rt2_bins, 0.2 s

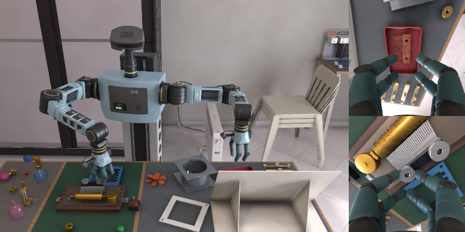R 485 -9 879, 0 1 -100, -48 -88 -1, 22, tips 19 -18 131, 19 20 131, -19 6 127, -19 -8 127. L 275 551 920, 0 0 -100, -94 -35 0, 31, tips 19 23 131, 19 -24 131, -19 -23 131, -19 23 131. Base. Camera 1536 478 1733, -88 -15 -45, -17 99 0

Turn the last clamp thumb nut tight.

0 133 132 127 127 129 44 240 128 125 129 128 131 130 128 132 129 128 124 129 128 128 128 128 128 128 184 128 128 128 128 128 128 128 128 128 128 128 128 128 128 128
